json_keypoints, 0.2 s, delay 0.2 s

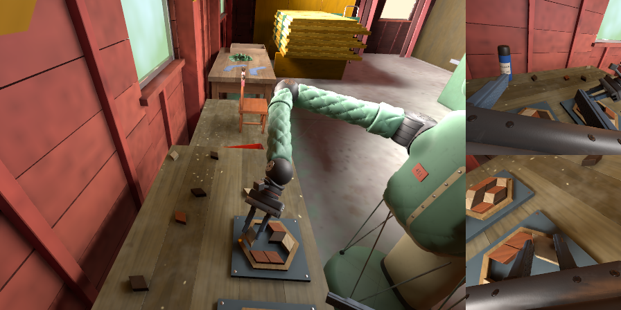R 773 140 63, 45 65 -62, 82 -57 0, 34. L 699 444 239, 85 -51 -11, -52 -84 -12, 110. Base. Camera 857 552 657, -4 -81 -59, -100 3 3
{"right": {"points": [719.3, 62.6, 137.2, 750.7, 155.3, 62.8, 794.8, 124.9, 62.8]}, "left": {"points": [596.4, 505.4, 251.8, 664.9, 389.3, 230.7, 732.6, 499.1, 246.7]}, "base": [0.0, 0.0, 0.000]}

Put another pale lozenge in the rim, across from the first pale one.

{"right": {"points": [720.1, 62.4, 128.9, 753.2, 153.9, 54.5, 794.0, 125.7, 54.5]}, "left": {"points": [596.5, 505.2, 251.8, 665.0, 389.1, 230.7, 732.7, 498.9, 246.8]}}
